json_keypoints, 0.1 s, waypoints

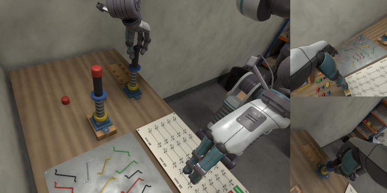R 487 -359 230, 0 1 -100, -93 -38 -1, 37, tips 21 29 153, 34 87 154, 9 87 154. L 584 144 255, 0 0 -100, -100 0 0, 119, tips 21 13 152, 30 -130 154, 6 -130 154. Base. Camera 875 216 644, -46 -56 -69, -83 55 11
{"right": {"points": [486.5, -360.5, 349.9, 513.1, -348.1, 230.1, 459.9, -369.9, 229.8], "thumb": [21.2, 29.0, 153.1], "index": [33.6, 87.2, 154.3], "middle": [9.1, 86.6, 153.9]}, "left": {"points": [584.2, 143.9, 375.4, 514.7, 143.9, 255.4, 653.7, 143.9, 255.4], "thumb": [21.3, 13.5, 151.9], "index": [29.9, -129.6, 153.6], "middle": [5.8, -130.1, 154.5]}, "base": [0.0, 0.0, 0.000]}

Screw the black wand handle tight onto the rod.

{"right": {"points": [486.0, -361.1, 349.8, 512.3, -348.7, 229.9, 459.6, -372.0, 229.8], "thumb": [21.3, 28.7, 153.2], "index": [33.6, 87.2, 154.4], "middle": [9.0, 86.2, 153.8]}, "left": {"points": [583.9, 143.2, 375.7, 514.5, 143.2, 255.6, 653.5, 143.3, 255.7]}, "base": [0.0, -0.4, -0.001]}
